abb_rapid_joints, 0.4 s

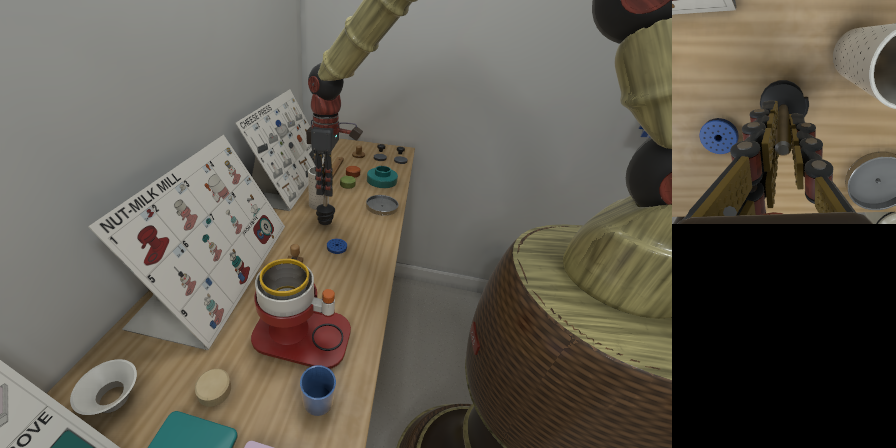R joints 33 33 24 79 0 44 -29, 578 -353 124, -1 0 -100, -6 -100 0, 9. Torso joints 273. Base. Camera 412 451 574, 13 -81 -57, -98 -18 3
MoveAbsJ [32.8,33.3,23.9,79.2,-0.3,43.9,-29.4], vmax, fine, tool0;
g_MoveTo 9.3;
Set_torso [272.7];
Set_base [0.0,0.0,0.0];

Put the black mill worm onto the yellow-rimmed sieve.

MoveAbsJ [28.3,24.6,23.4,85.1,-0.2,47.2,-26.9], vmax, fine, tool0;
g_MoveTo 0.3;
